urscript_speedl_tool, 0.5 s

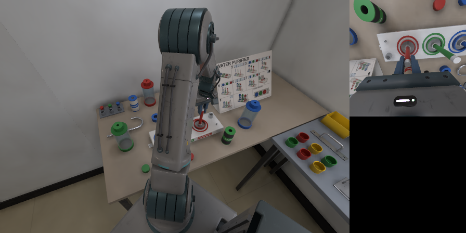R 139 605 563, 0 100 -1, -93 0 -38, 17. Base. Head -52 49. Camera 1609, 0 75 66, 100 0 0

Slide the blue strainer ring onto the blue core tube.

speedl(in_tool([0.001, 0.000, -0.043, 0.00, 0.00, 0.00]), a=5)
rq_move(186)
set_base([0.000, 0.000, 0.000])
set_head([0.00, 0.00])
